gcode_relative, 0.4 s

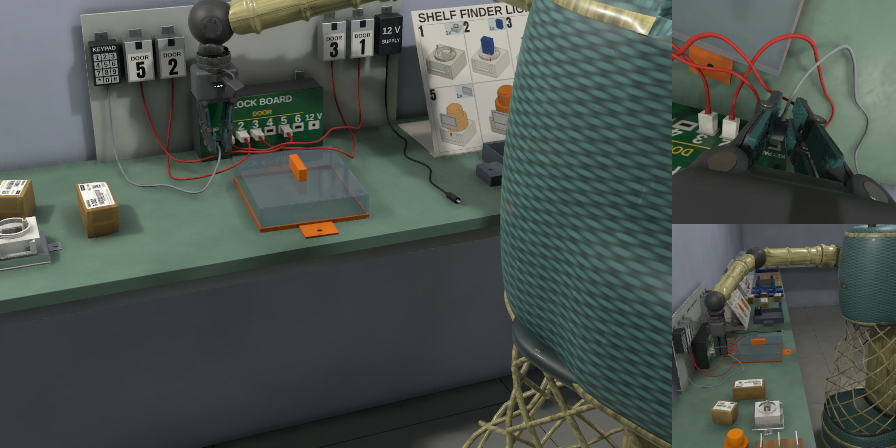R 880 98 70, 0 1 -100, 32 95 1, 17. Camera -577 1006 780, 68 -57 -46, -63 -77 1

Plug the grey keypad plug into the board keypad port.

G91 G1 X1.4 Y-0.4 Z-4.1 A0.0 B0.0 C0.0 S0.0
